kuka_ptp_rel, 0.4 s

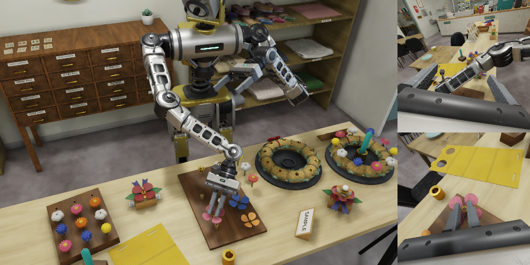R joints 72 3 -99 48 31 -75 -77, 651 -127 88, 59 -48 -65, -63 -78 0, 14. L joints 44 27 -31 138 -124 69 -7, 387 -12 392, 47 -83 -29, -86 -36 -37, 110. Torso joints 466. Base. Camera 1310 -348 975, -76 19 -62, 24 97 0

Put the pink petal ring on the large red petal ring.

R: PTP_REL {A1 3.99, A2 18.97, A3 -2.15, A4 30.12, A5 -0.05, A6 -8.84, A7 6.31}
R: GRIP(10.3)
L: PTP_REL {A1 0.11, A2 -0.02, A3 0.07, A4 0.02, A5 0.08, A6 0.10, A7 0.07}
